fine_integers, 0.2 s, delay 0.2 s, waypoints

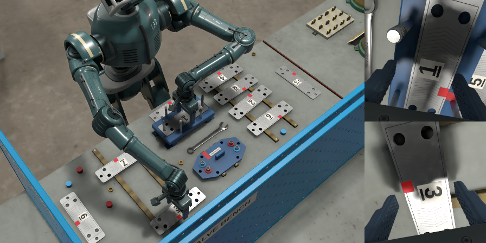R 613 -237 856, 0 1 -100, -100 -3 0, 76. L 325 46 901, 0 1 -100, -100 1 0, 76. Base. Camera 1197 -698 2364, -47 39 -80, 64 77 0
61265,-23702,85620,-22550,21777,44,7600,32533,4605,90120,-22070,22226,124,7573,0,0,0

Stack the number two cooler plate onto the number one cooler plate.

61266,-23722,85635,-22615,21777,24,7600,42180,5215,91958,-22032,22261,168,7573,-27,0,0
